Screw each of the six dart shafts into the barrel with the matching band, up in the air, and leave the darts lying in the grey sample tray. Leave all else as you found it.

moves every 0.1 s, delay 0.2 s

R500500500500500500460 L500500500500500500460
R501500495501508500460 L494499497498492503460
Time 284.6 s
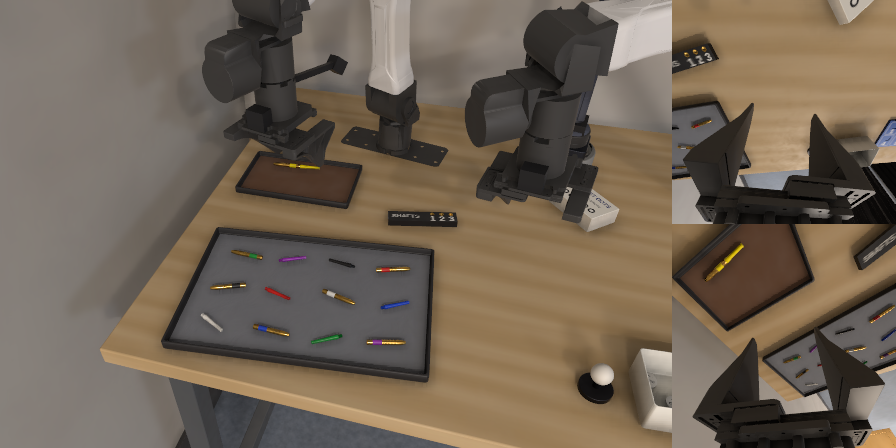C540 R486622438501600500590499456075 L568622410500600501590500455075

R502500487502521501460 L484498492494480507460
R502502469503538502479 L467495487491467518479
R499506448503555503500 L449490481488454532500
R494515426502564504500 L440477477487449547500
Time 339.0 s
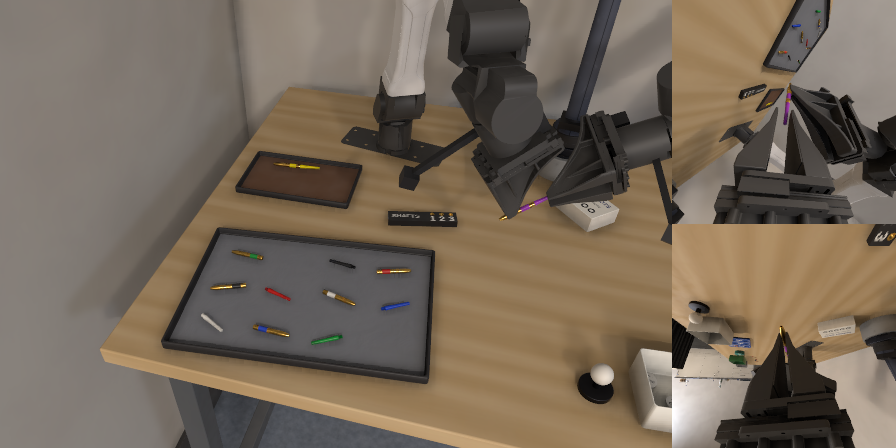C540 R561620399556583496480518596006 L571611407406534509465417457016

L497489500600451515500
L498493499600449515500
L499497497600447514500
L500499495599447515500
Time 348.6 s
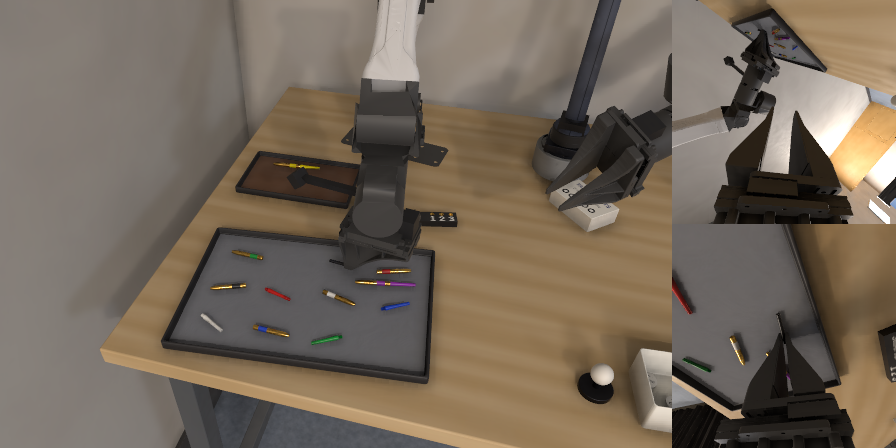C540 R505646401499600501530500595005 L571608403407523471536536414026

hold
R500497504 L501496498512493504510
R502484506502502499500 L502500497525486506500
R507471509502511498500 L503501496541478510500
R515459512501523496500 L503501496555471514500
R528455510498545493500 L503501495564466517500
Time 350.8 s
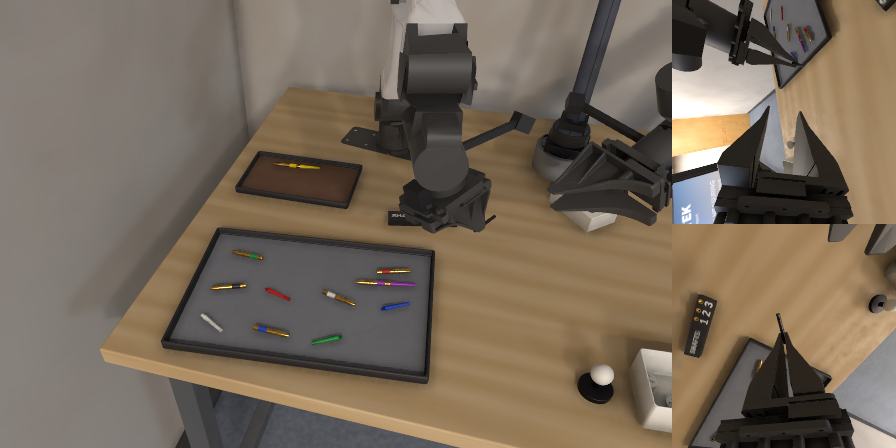C540 R550626400528596493563476426005 L571608403418540458530591528036

R536474499505520493500
R525479501501509495500
R515484502499503497500
hold
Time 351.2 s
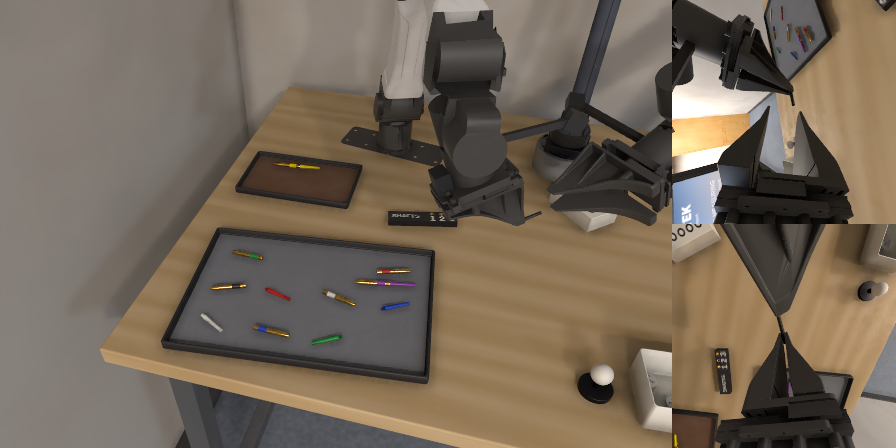C540 R562621398534594493527483405005 L571608403418540458530591528036

hold
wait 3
R508486501498500495500 L505509498493501495500
R512484501498499492500 L506510497487503492490
R516481502499498489500 L506511497486503492500
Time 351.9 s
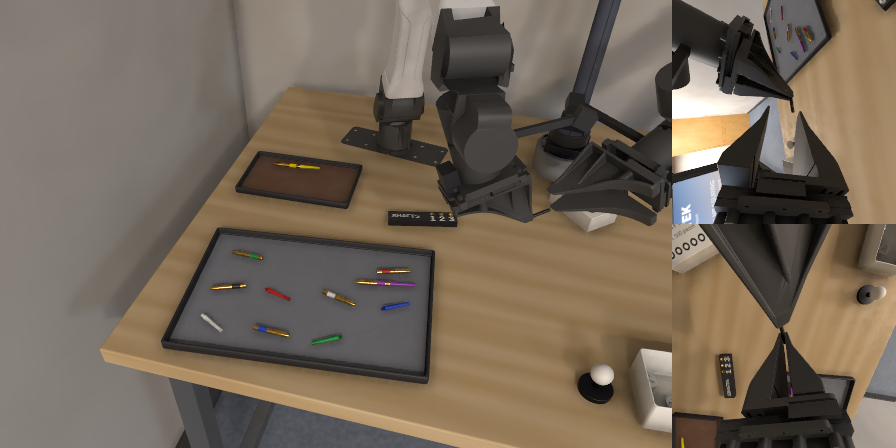C540 R565620398535593493525483405005 L571608403418540458530591528036

R518479503499498487500 L506510497
R517481502 L505508497491502494500
R513483502 L505507498
hold
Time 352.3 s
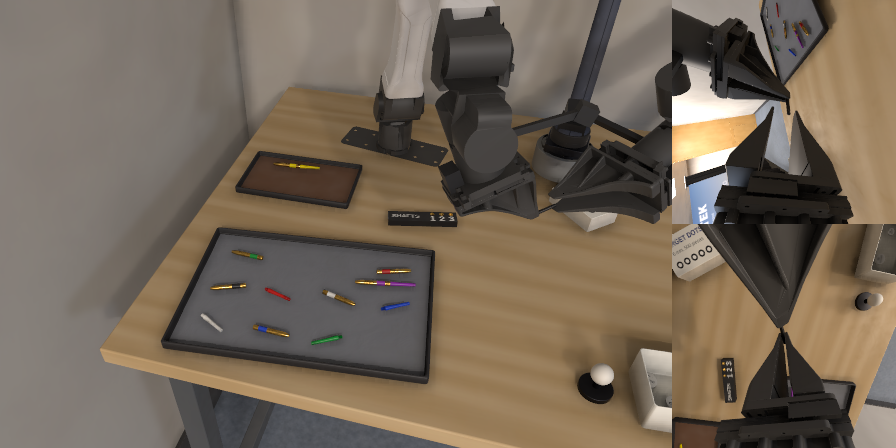C540 R567618398541591494524483405005 L571609403419540457535592519026

hold
hold
L504505499499499498474
hold
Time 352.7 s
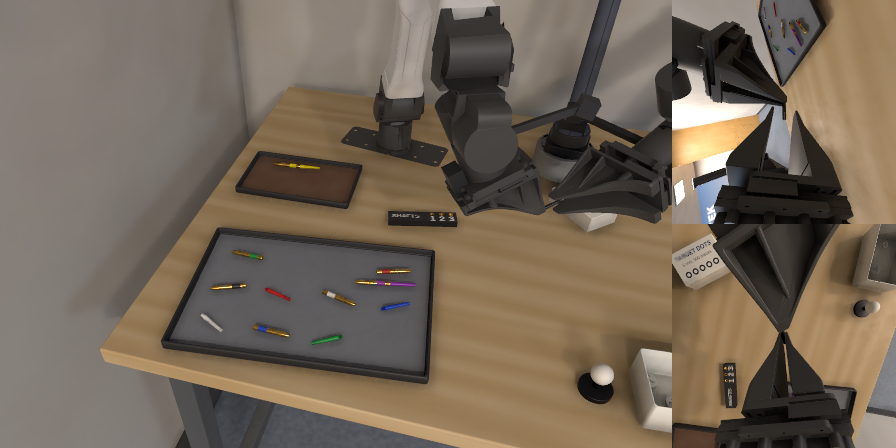C540 R569617399545589494524482405005 L571609402419540456536592516026

hold
hold
hold
hold
R505490500498500498517
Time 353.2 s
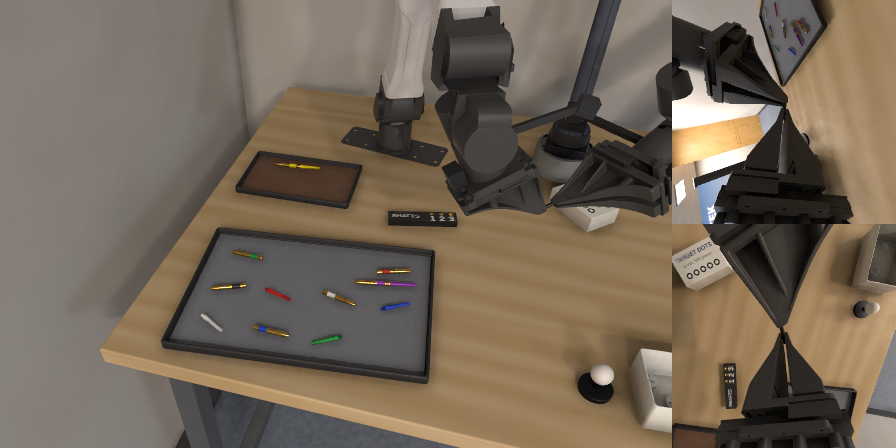C540 R569617399545589495524482405005 L571609402419539456536592516003

hold
hold
hold
R497493500498498499500 L504507499
R484498499500496503500
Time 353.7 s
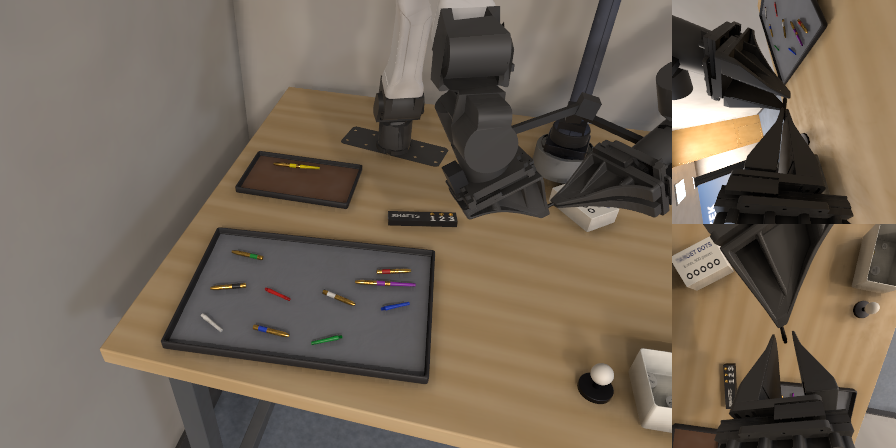C540 R569617399545589495524482405022 L571609402419539456536592516003

R465502495499495506500
R443503486498495509500
R421507477497496512500
R404512471497498514500
R396514472497498515500
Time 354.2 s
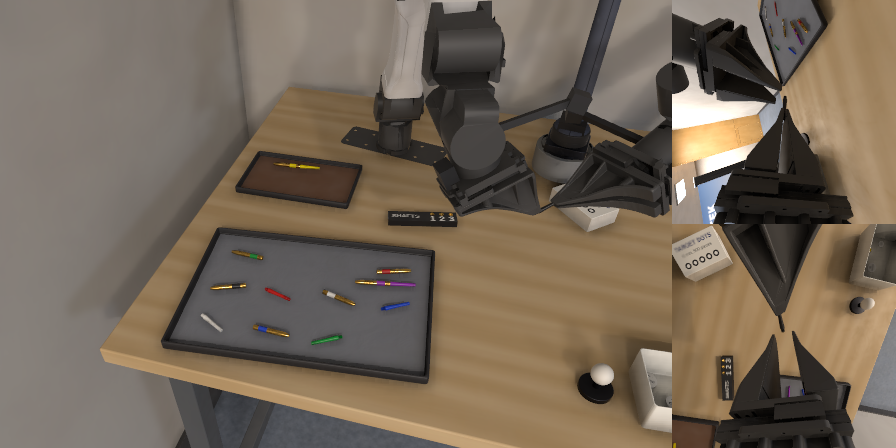C540 R563615397543590493526480405022 L571609402419539456536592516003

R394515476497498516500
R393515482498498516500
R393516488499498516500
R392518494500498516500
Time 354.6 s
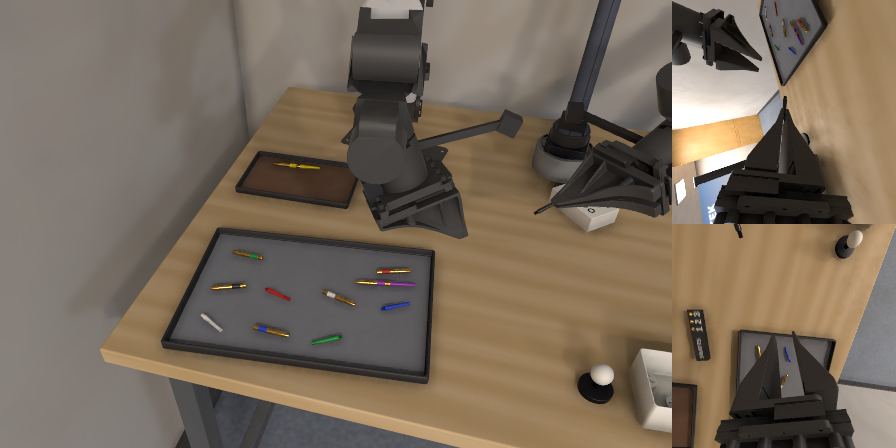C540 R536618387533594488525479406022 L571609402419539456536592516003

R391519500502499515500
R392521507503499515500
R394524514504499515500
R395527519504499515500
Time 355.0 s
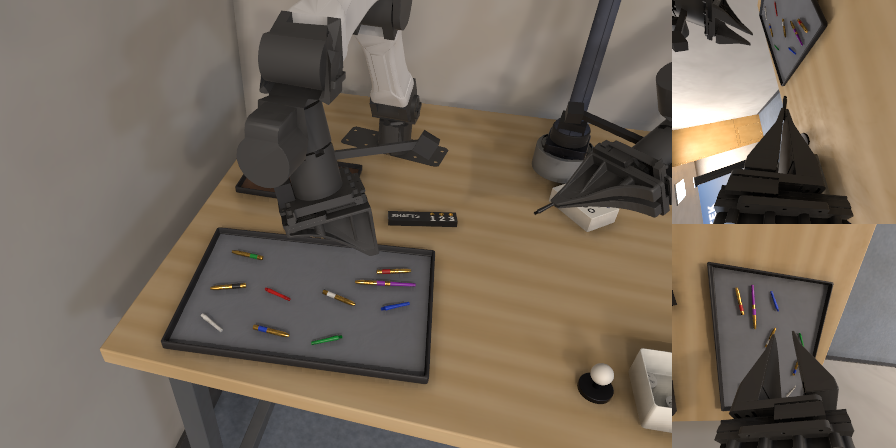C540 R508621383520597484525479405022 L571609402419539456536592516003

R396530522503499515500
R402536523503500514500
R412544525504501512500
R431548524504501508500
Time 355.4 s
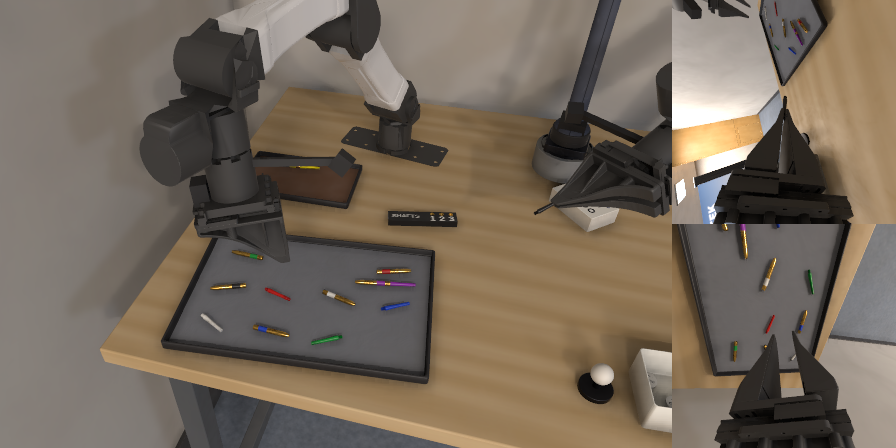C540 R481626386508598484524483404022 L571609402419539456536592516003

R456545520505502504500
R477537514504501501500
hold
hold
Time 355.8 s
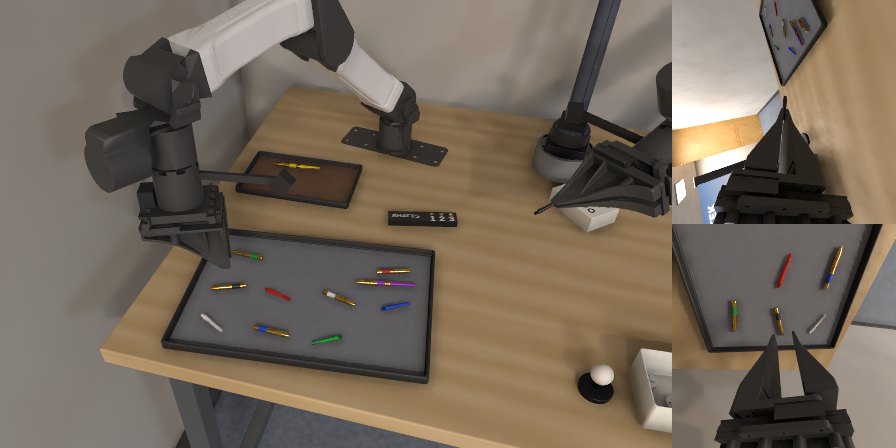C540 R464634392501599487522487403022 L571609402419539456536592516003

R499515502502499499500
hold
hold
hold
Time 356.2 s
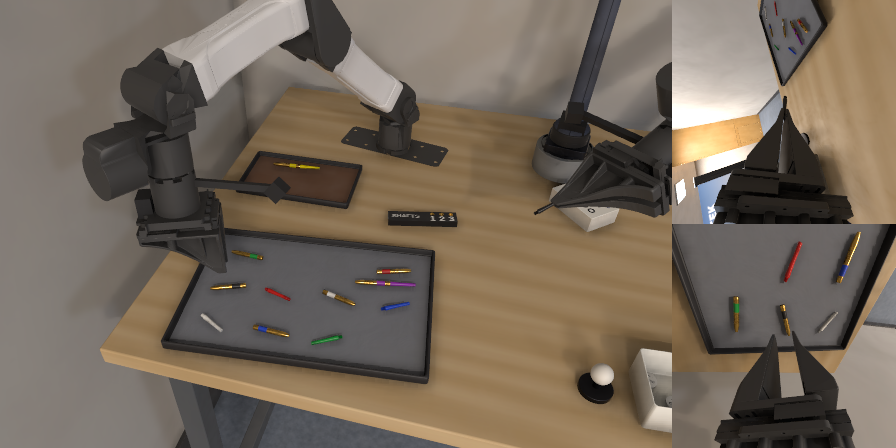C540 R461638394500599488521488403022 L571609402419539456536592516003

R500514497501499500500
R499518493499499500500
R499524489498498501500
R500532488498497500500
R503537489
R506540492
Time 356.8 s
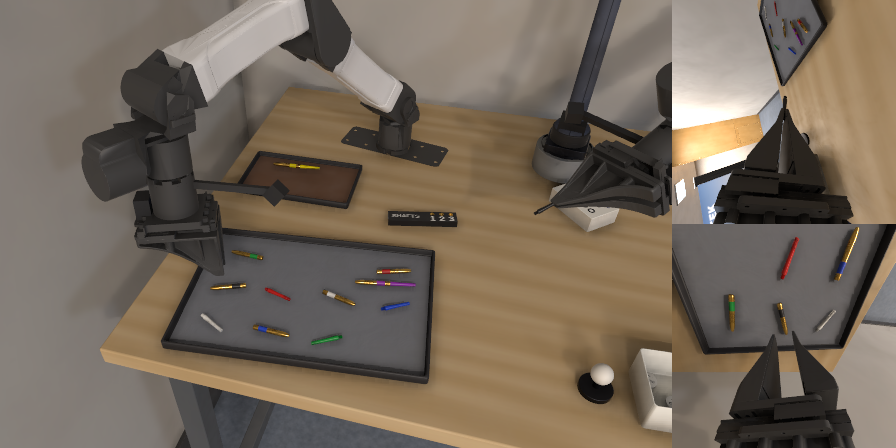C540 R461639393499599487521487403022 L571609402419539456536592516003

R508536496501497497500
R510529500502497497500
R508521500
R507518500
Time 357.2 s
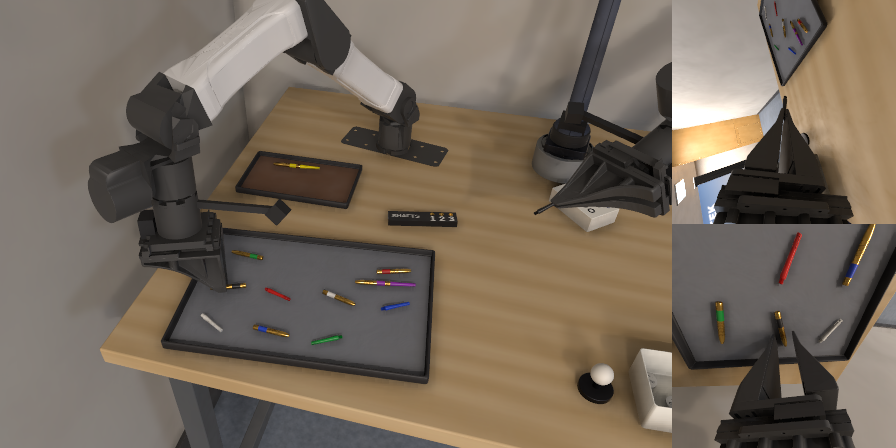C540 R461646392500599487522487403022 L571609402419539456536592516003

R507518500502498497478
hold
hold
hold
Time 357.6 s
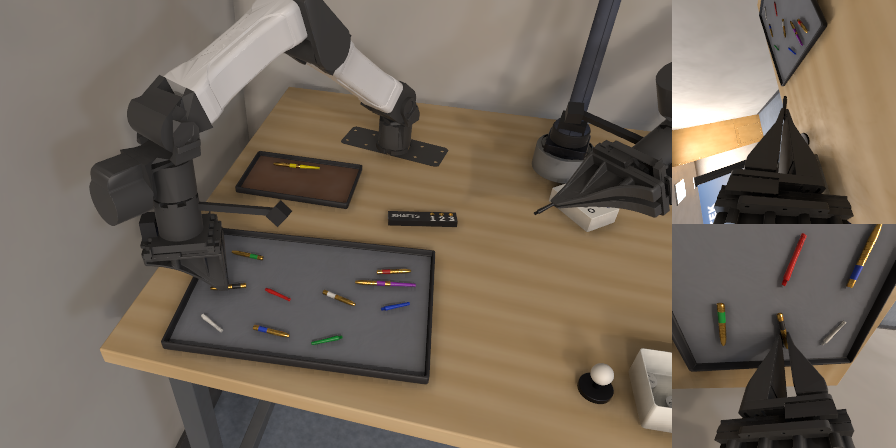C540 R461647392500599487523487404006 L571609402419539456536592516003

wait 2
R504498503501499498500
R503480504500501499500
R508464499497503498500
R517450490493505497500
R535443470486507496500
R555440452479508496500
R579443444476507494500
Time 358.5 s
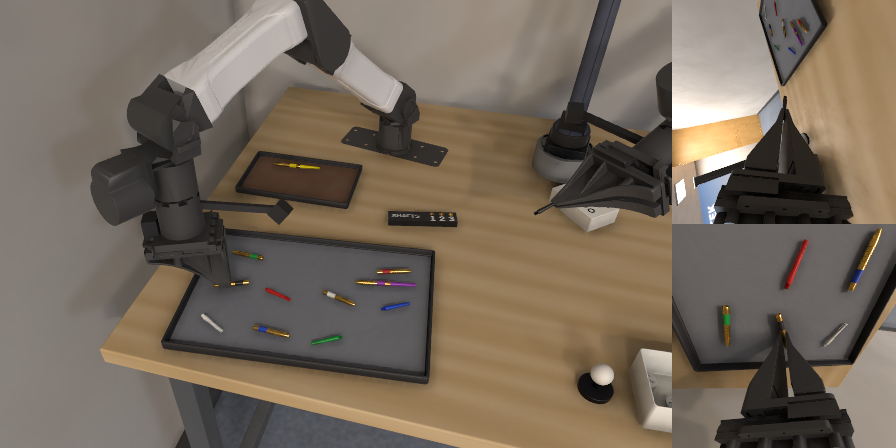C540 R463645393502599488522488403006 L571609402419539456536592516003

R599453446476505490500
R609465455479503486500
R609472466481503483500
R606475477483503482500
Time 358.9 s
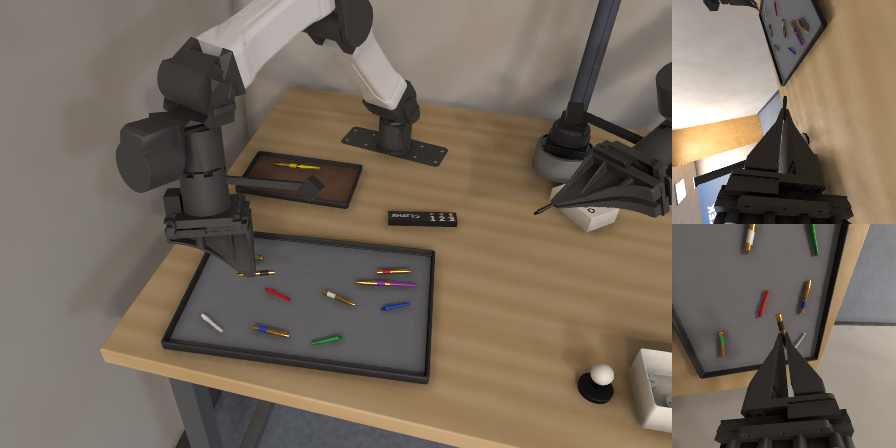C540 R477632383503596474518474405006 L571609402419539456536592516003

R606475487484503481500
R606475496485503481500
R606475505486502480500
R604477514489501479500
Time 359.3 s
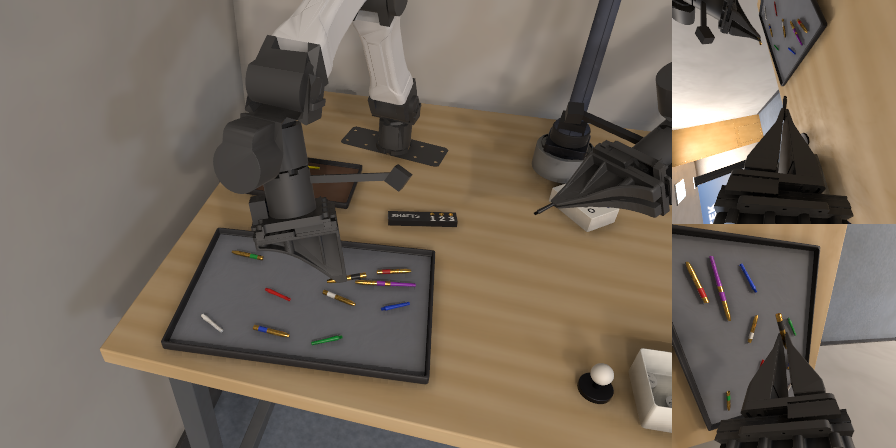C540 R503629378515593465515463408006 L571609402419539456536592516003

R599480522491501480500
R591483529494500482500
R581485534496499485500
R565488533498497489500
